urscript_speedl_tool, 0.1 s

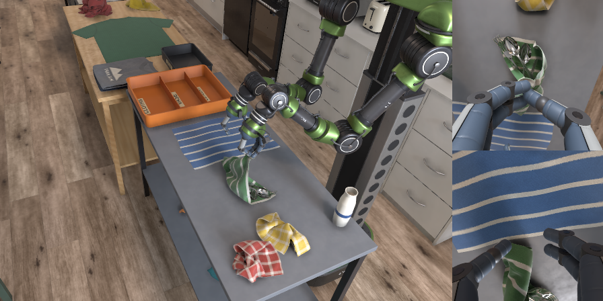R 90 966 1245, 0 100 0, 95 0 30, 42, tips 0 -30 145, 12 29 147, -12 29 146. L 135 878 1002, 0 100 0, -89 0 -46, 0, tips 0 3 141, 12 -5 144, -12 -6 144. Base. Camera 1083, 4 65 76, 100 -5 0

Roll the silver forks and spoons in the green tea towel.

speedl(in_tool([0.000, 0.000, 0.000, 0.00, 0.00, 0.00]), a=5) # right
rq_move(171) # right
set_thumb([0.000, 0.000, 0.000]) # right
set_index([0.000, 0.000, 0.000]) # right
set_middle([0.000, 0.000, 0.000]) # right
speedl(in_tool([-0.024, 0.042, -0.043, 0.00, 0.00, 0.00]), a=5) # left
rq_move(255) # left
set_thumb([0.000, 0.000, 0.000]) # left
set_index([0.000, 0.000, 0.000]) # left
set_middle([0.000, 0.000, 0.000]) # left
set_base([0.000, 0.000, 0.00])
